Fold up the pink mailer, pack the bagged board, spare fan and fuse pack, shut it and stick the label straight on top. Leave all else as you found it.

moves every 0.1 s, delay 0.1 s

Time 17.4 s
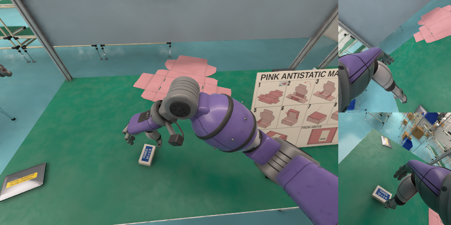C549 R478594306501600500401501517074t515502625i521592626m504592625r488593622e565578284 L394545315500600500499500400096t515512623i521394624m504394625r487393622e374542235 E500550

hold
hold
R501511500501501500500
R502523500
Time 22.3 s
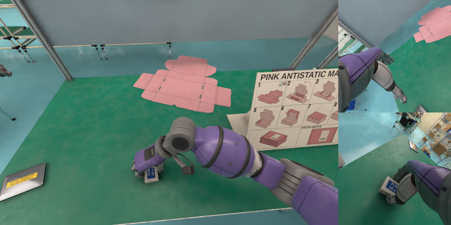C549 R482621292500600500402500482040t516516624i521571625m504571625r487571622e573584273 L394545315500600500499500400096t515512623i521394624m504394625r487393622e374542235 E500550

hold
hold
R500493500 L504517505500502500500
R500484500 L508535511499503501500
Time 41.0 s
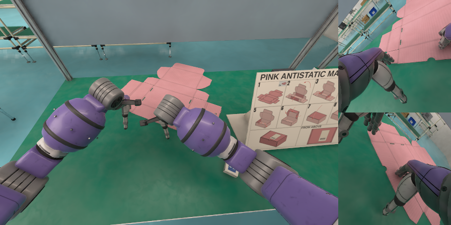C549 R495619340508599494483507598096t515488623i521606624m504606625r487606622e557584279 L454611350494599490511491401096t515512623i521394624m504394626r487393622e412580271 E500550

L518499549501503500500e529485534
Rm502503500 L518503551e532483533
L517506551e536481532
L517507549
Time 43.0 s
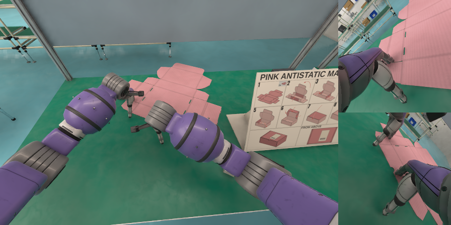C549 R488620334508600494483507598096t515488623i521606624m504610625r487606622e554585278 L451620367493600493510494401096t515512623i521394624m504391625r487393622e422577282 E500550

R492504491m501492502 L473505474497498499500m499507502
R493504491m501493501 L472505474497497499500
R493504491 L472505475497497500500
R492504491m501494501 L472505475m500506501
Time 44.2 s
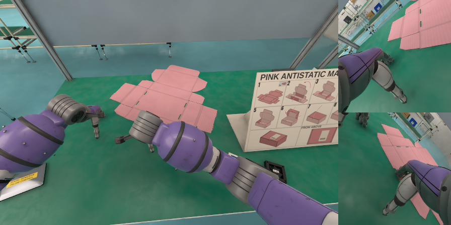C549 R479619326508600494483507598096t515488623i521606624m503606625r487606622e548588276 L421620341494599491517493402096t515512623i521394624m504393625r487393622e394574255 E500550

hold
hold
hold
hold
Rm503497501
hold
Rm503498501 Lm499503501
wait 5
Lm499503501
hold
Rm503498501
hold
Lm499503501
hold
hold
Lm499504501
hold
hold
hold
L499503498
Lm500503501
Rm503499501
hold
hold
hold
R499505499
hold
hold
hold
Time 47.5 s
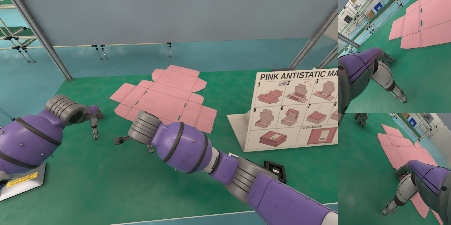C549 R479619325508600495483507598096t515488623i521606624m504606625r487606622e547588276 L421620341494599491517492402096t515512623i521394624m504394625r487393622e393574254 E500550

Rm502499500
hold
R499500499 L499501499
R500492499 L499496499m500503500
R507486504498501500500 L500490502499502499500
R521482513499506500500m499500500 L501485507500505499500m501500500
R535485521500510500500m498501500e518492508 L503485511500508500500m500498500
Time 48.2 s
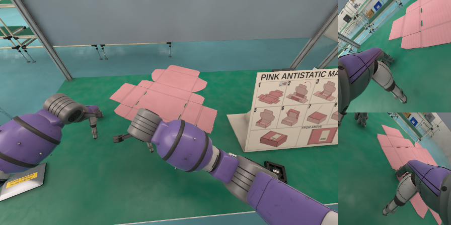C549 R480616325508599493483508598096t515488623i521606624m506605625r487606622e548587277 L421618341494599491517492402096t515512623i521394624m504397626r487393622e393573254 E500550

R544488527500512500500m498501500 L503485516499511500500m500497500
R547492529500513500500 L504487520500514500500
R547492529500513500500 L504490524500516500500
R547494529500513500500 L505496525500518500500
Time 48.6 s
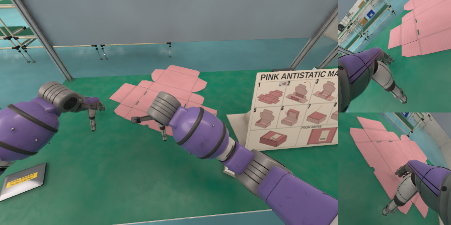C549 R496611335507599492499508600096t515488623i521606624m504606626r487606622e556584279 L422612347493599491502491400096t515512623i521394624m504394626r487393622e393571259 E500550

R547498529500513499500 L505500526500519500500
R548502529500513499500e519492504 L504504525500518500500
R548505529500513500500e519492503 L504507524501517500500
R548507529500513500500e516492503 L504510520501514500500
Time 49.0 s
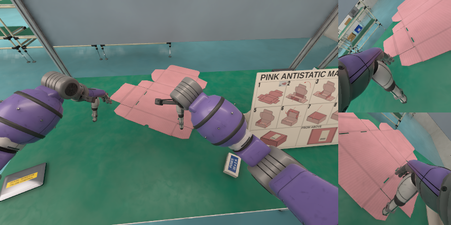C549 R516610347505599490518509598096t515488623i521606624m504606626r487606622e564581280 L424611357491599493476491403096t515512623i521394624m504394626r487393622e397569268 E500550

R547507529500513500500 L502511514500510500500
R543509526500513500500 L501512509500507500500
R533512520501510500500 L501512505
R521515513501506499500 L501511502501502500500
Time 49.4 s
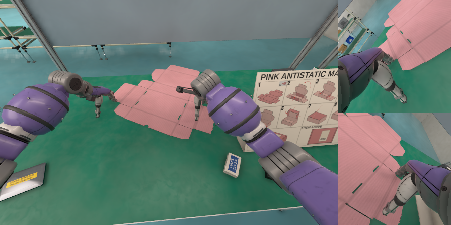C549 R535613358503599489536510593096t515488623i521606624m504606626r487606622e569578281 L425616364490599494461491408096t515512623i521394624m504394626r487393622e402568273 E500550

R510515506 L500510500
R503514502 L499508500500500500500
R500512500 L500507500
R500509499 L500506500
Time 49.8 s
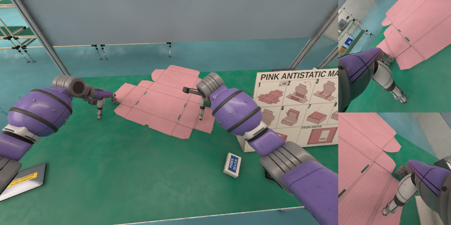C549 R541619362503599489541509591096t515488623i521606624m504606625r487606622e570579281 L425620365490599495459491409096t515512623i521394624m504394626r487393622e403570274 E500550

R499505499
Lm500499500
hold
hold
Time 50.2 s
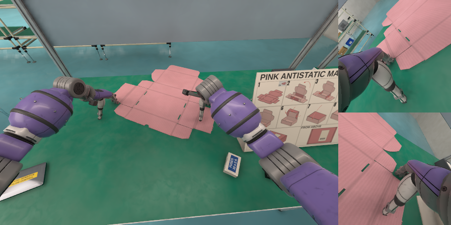C549 R541620362504599491541507591096t515488623i521606624m504606625r487606622e569579281 L425620365490599496459493409096t515512623i521394624m504394625r487393622e403570274 E500550

hold
hold
Lm500498500
hold
hold
hold
hold
hold
Rm501500501 Lm500498501
hold
Lm500497501
hold
Lm500497500
hold
hold
hold
Lm500496500
hold
Lm500496499
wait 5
Lm499498500
hold
Lm499498501
hold
R498504499 L502504501m500499501
R495505497 L504505502
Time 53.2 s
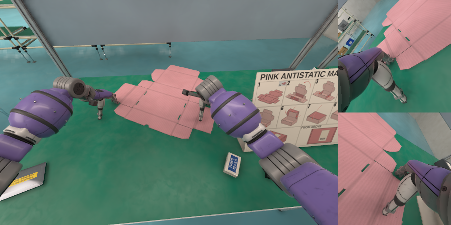C549 R541620362504600491541507591096t515488623i521606624m504606625r487606622e569579281 L425620365490599497459493409096t515512623i521394624m504393625r487393622e403570274 E500550

R491505497498498501500 L503505497498498500500
R487504500498495501500m502499500 L500505487498495500500
R485504504498492501500 L494505477498493500500m502499500e485501481
R484504506498490501500m503497500 L490504470498490501500e480499475
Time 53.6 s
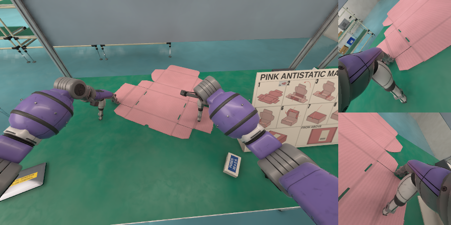C549 R538620362504600491539507592096t515488623i521606624m503609625r487606622e568580281 L426620363491600496462493408096t515512623i521394624m502389625r487393622e402571272 E500550

R482504507498488501500m503497501 L488504466498489501500m501506501
R482504508498488501500m503497501 L488504466498489500500m501507501
R481504509498488501500 L489504466497489500500
R480504509498488501500i502499500m502498501 L490504466497489500500m500507502
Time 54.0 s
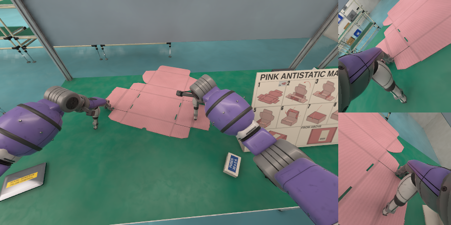C549 R532620365505599491526507596096t515488623i520606624m504607625r487606622e566578283 L422620351491600496476494403096t515512623i521394624m504390624r487393622e394570261 E500550

R479504507498487501500 L491504466497489500500
R479504506498488501500 L491504466497489500500m500507502
R477504506499488501500m502499501 L491504464497488500500
R476504506499488501500 L492504465498489500500i501501500m500507501
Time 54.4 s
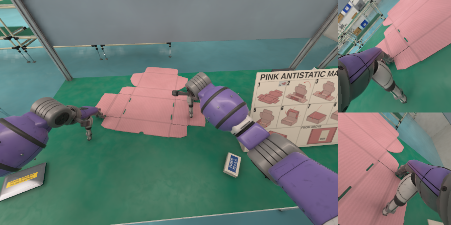C549 R525620369507599492510507599096t515488623i521606624m504606625r487606622e562576286 L418620338492600494491493401096t515512623i520394624m505392625r487393622e387568249 E500550

R477504505498488500500 L494505469498490500500m499507501
R481504504498490500500m501500501 L495504474497491500500
R486504502498493501500 L497504482
Ri502498500 L498504491497497500500i501501501
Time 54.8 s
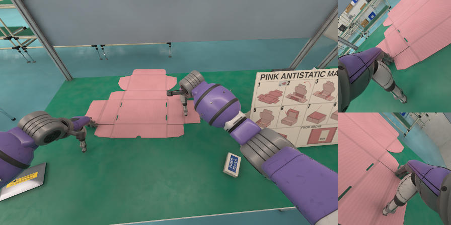C549 R517620372508599493496507600096t515488623i521606624m505605625r487606622e557575289 L416620326494600494505494400096t515512623i521394624m504395625r487393622e383564240 E500550

Ri501497501m501500501 Li501502501m500503501
Ri501495501
Ri501493503 Lm499502501
Ri501493502
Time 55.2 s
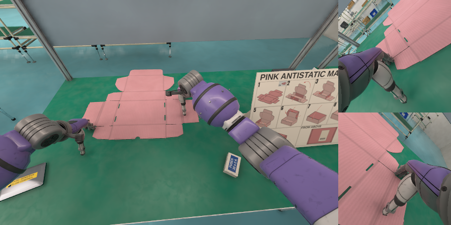C549 R516620372508600494494507600096t515488623i521604624m504605626r487606622e557574289 L415620324494600493507493400096t515512623i521394624m504396625r487393622e382563238 E500550

Ri501493502m501501500 L500505498m499501501
hold
Ri500494501
Rm501501500 Lm499500500
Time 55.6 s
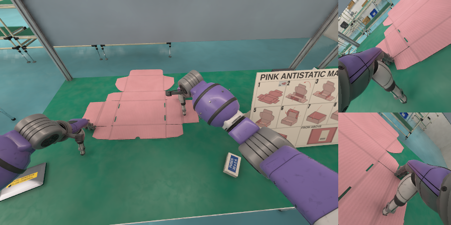C549 R516620372507600494494507600096t515488623i521600625m504606626r487606622e557574289 L415620324493600493507494400096t515512623i521394624m504395626r487393622e382563238 E500550

Ri500494502
Ri501493502m501501500 Li501502500
Li501503501m499500501
Ri501494501 Li501504501m499499501
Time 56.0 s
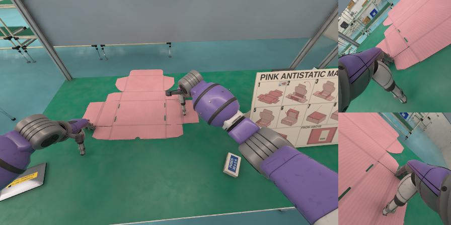C549 R516620372507600494493507600096t515488623i520599626m505606626r487606622e557574289 L415620324494600493507494400096t515512623i521394624m504395625r487393622e382563238 E500550

Ri501495501 Li501506502
Rm499501499 Li501506502
Li501507502m499498500
Li501508502
Ri502496501m500499500 Lm499497499
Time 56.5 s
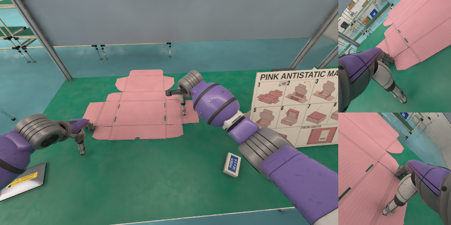C549 R516620372507600494493507600096t515488623i520598626m504607625r487606622e557574289 L415620324494600493507494400096t515512623i521396624m504395626r487393622e382563238 E500550

Li500509502m500498499
Li500511503
Li500512503m501501500
Li500512503m501501500
hold
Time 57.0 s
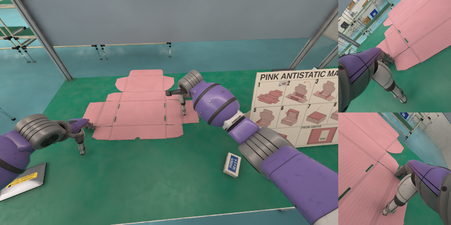C549 R516620372507600494493507600096t515488623i521598626m504606625r487606622e557574289 L415620324494600494507494400096t515512623i521397625m504393625r487393622e382563238 E500550

hold
hold
Ri502497500
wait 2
Ri502496501
hold
Ri501494501m499500500
Ri501494502
Ri501493502
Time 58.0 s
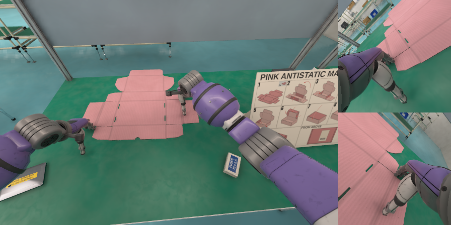C549 R516620372507600493493507600096t515488623i521598626m504606625r487606622e557574289 L415620325494600494507494400096t515512623i521397625m504394625r487393622e382563238 E500550

hold
hold
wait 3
R502496500498501499500e502494504 L499494500
R505488502498503499500 L499484506
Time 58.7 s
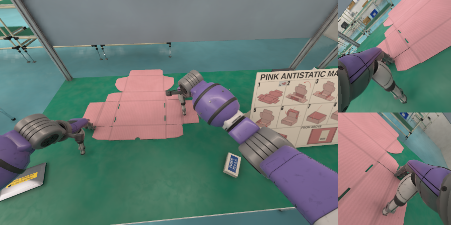C549 R516620372507600494493507600096t515488623i521598626m503606625r487606622e557574289 L415620325494600494507494400096t515512623i521398625m504394625r487393622e382563238 E500550

R506489504499503500500 L497484523498501500500i500504501
R504495503499502500500i500509498 L497491538i500490498
R503504502499501500500i499513497 L496498545499501500500i500488497
R501508501m501500500 L496499547500502500500i500490497
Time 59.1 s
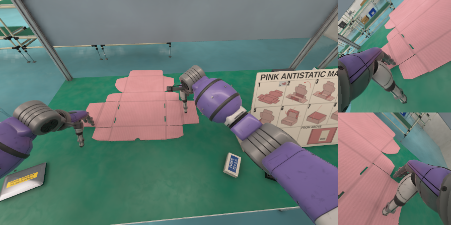C549 R518617373507599492497508600096t515488623i522594627m503606625r487606622e558572291 L415615332494599491507491401096t515512623i521404627m504394625r487393622e384565245 E500550

R500512500i499505498 L496500546
R499511499 L496499547
R500508500 L495500547501501501500
Ri500501500 L495500546501502501500
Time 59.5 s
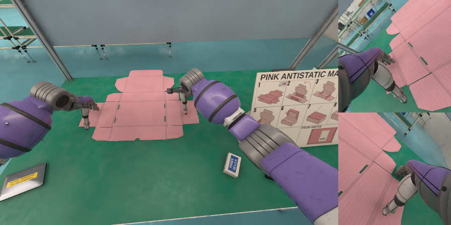C549 R518620373507599492497508600096t515488623i521605624m504606625r487606622e557573290 L413615351494599490505491401096t515512623i521398625m504394625r487393622e393569261 E500550

L496503541
R501504499m500501501 L497507533
L497512521
Rm500502501 L498515508
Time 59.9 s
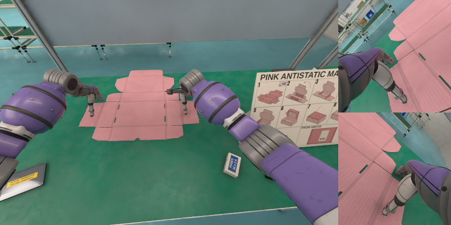C549 R518620373507599493497507600096t515488623i521606624m504605625r487606622e557573290 L412616368494599490503491400096t515512623i521398625m504394625r487393622e403568275 E500550

L499514502
L500511500
hold
Rm500502500
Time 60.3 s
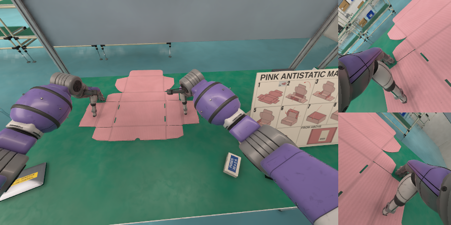C549 R518620373507600493497507600096t515488623i521606624m504606625r487606622e557573290 L411620371493599492503492400096t515512623i521398625m504394625r487393622e405569277 E500550

L499505500
hold
hold
Rm500502500 Lm500498501
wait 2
Lm500497500
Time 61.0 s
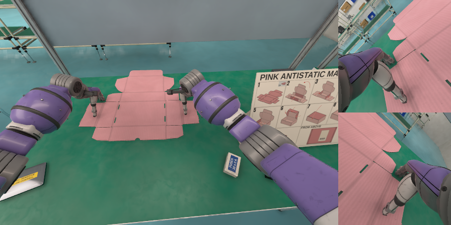C549 R518620373507600493497507600096t515488623i521606624m504606625r487606622e557573290 L411620371493600493503493400096t515512623i521398625m504395625r487393622e405570276 E500550

hold
hold
Lm500496500
hold
hold
Lm500496500
Lm500496500
hold
Lm500496500
hold
Lm500496500
hold
hold
Rm499502501 Lm500496499
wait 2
Rm500503500
hold
Lm500499500
Li500496499
hold
Rm500503499 Li500496499m500500501
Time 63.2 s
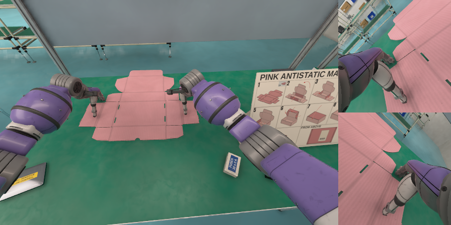C549 R518620373507600493497507600096t515488623i521606624m504606626r487606622e557573290 L411620371493599493503493400096t515512623i521396625m504392624r487393622e405570276 E500550

Li500499500
hold
Lm500500501
Lm500501501
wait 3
Lm500501501
Rm500502501
Lm500502501
hold
Lm500502500
Rm500502500
hold
Rm500502500
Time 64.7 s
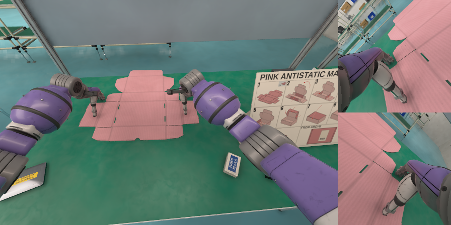C549 R518620373507600493497507600096t515488623i521606624m504607625r487606622e557573290 L411620371493600493503493400096t515512623i521394624m504393625r487393622e405570276 E500550

Lm500503501
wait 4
Lm500504501
hold
hold
Rm500501499
R500504498 L501504497m501504502
R498504495 L502504493
R496503492 L504504490
R495503490m501499501 L504504488m501506501
R496503491m501497502 L503505491
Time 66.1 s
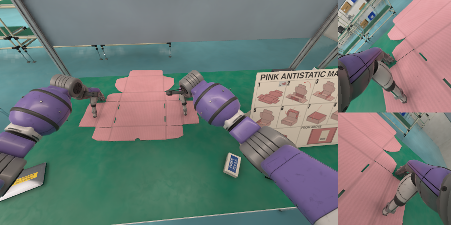C549 R517620372507599493497507600096t515488623i521606624m503610624r487606622e558574289 L412620369493600493503493400096t515512623i521394624m504392625r487393622e404570275 E500550

Rm502496502 L501505495
Rm502494502 L501504497m501506501
Rm502493502
Rm502492502
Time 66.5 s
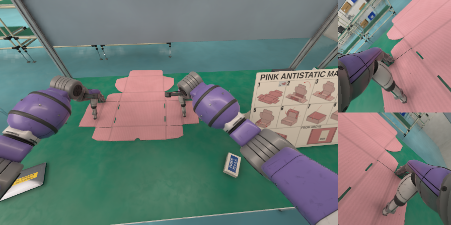C549 R516620370507599493498507600096t515488623i521606624m504611624r487606622e558575288 L413620367493600493503493400096t515512623i521394624m504393625r487393622e403571273 E500550

Rm502491502
Rm501491502
Rm501491502
Rm501491502
B498500500
Rm500491501 B491499501
B480497501
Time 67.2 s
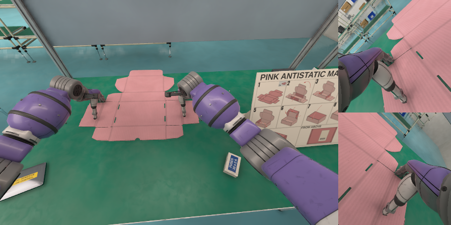C549 R516620370507600493497507600096t515488623i521606624m505608625r487606622e558575288 L413620367493600493503493400096t515512623i521394624m504394625r487393622e403571273 E500550

B466495502
B455494503
Rm500493502 L500504495i500502501 B446493504
Rm500494502 B438492504
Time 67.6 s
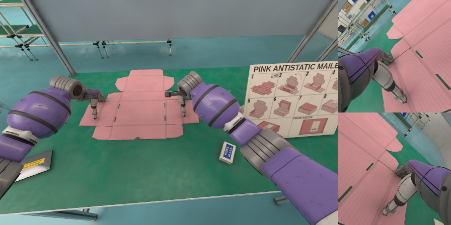C549 R516620370507600493497507600096t515488623i521606624m504605625r487606622e558575291 L413620367493600493503493400096t515512623i521393624m505393625r487393622e403571276 E500550

B434492504
B432491504
Rm500495501 Li501501500m500505501 B432491504
Lm499505501 B437492504
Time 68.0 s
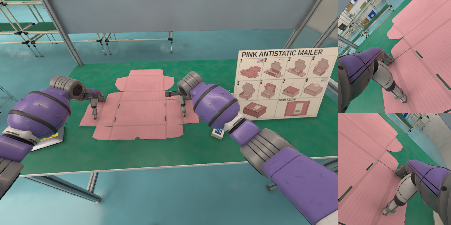C549 R516620370507600493497507600096t515488623i521606624m504605626r487606622e558575292 L413620367493600493503493400096t515512623i521394624m505394625r487393622e403571277 E500550

B442492504
Rm501496501 B449493504
Li500497499m500502501 B459495503
Rm501496501 B471496502
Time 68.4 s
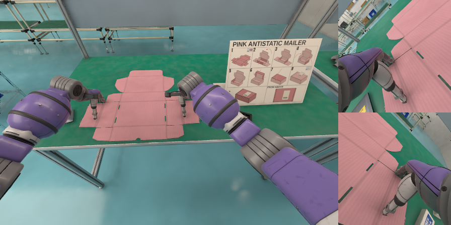C549 R516620370507600493497507600096t515488623i521606624m504605626r487606622e558575291 L413620367493600493503493400096t515512623i521398625m503397626r487393622e403571276 E500550

Rm500497501 Li500496499m500500501 B483498501
Li500497499m501501500
hold
hold
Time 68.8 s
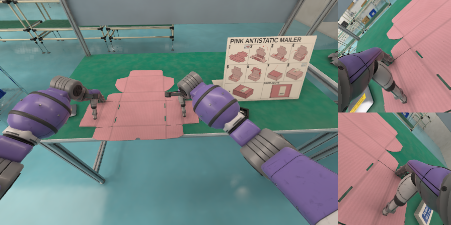C549 R516620370507600493497507600096t515488623i521606624m504605626r487606622e558575289 L413620367493600493503493400096t515512623i521393624m504394626r487393622e403571273 E500550

Rm500498501 Li500501500
Rm501500500 Lm500499500
Rm501501500
hold
Rm500501501 Lm501499501
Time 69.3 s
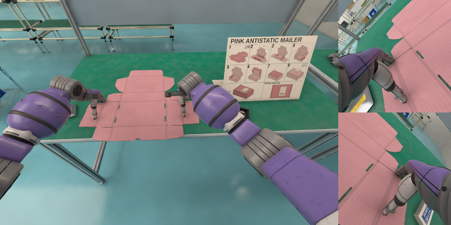C549 R516620370507600493497507600096t515488623i521606624m504604625r487606622e558575288 L413620367493599493503493400096t515512623i521394624m504395625r487393622e403571273 E500550

Rm500501501
Rm500502500 Lm501499501
R500501501500500500500m500502500 L500501501500500500500
Lm500498500
Rm500502500
Lm500498500
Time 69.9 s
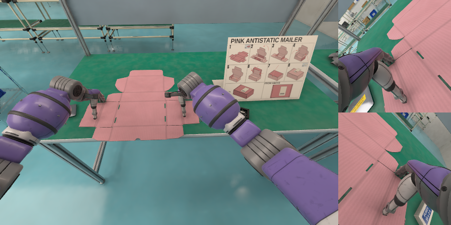C549 R516620370507600494497506600096t515488623i521606624m504605626r487606622e558575288 L413620367493600494503494400096t515512623i521394624m504394626r487393622e403571272 E500550

Rm501502500
hold
hold
Rm500501500
hold
hold
Lm500499499
hold
hold
Lm499500500
Rm499501499
hold
hold
Rm500499500 Lm500501500
hold
hold
Lm500501501
Rm500499501
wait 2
Lm501501500
